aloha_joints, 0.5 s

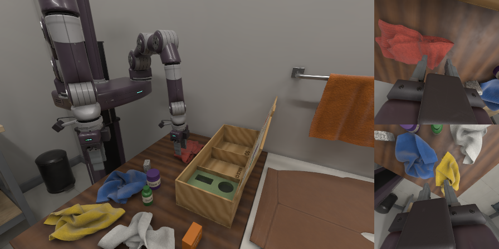R joints 25 43 -6 136 1 7 -72, 333 -319 190, 0 0 -100, 71 -70 0, 36. L joints -24 60 16 94 -24 12 51, 406 52 59, 0 10 -100, 5 -99 -9, 46. Torso joints 836. Base. Camera 813 -585 532, -46 79 -41, 87 50 -1
[-0.426, 1.043, 0.286, 1.649, -0.415, 0.217, 0.882, 0.49, 0.445, 0.756, -0.103, 2.368, 0.023, 0.117, -1.262, 0.39, 0.836, 0.000, 0.000, 0.000]

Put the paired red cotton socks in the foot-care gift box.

[-0.406, 0.966, 0.252, 1.742, -0.295, 0.215, 0.742, 0.49, 0.445, 0.757, -0.103, 2.367, 0.022, 0.119, -1.261, 0.39, 0.836, 0.000, 0.000, 0.000]
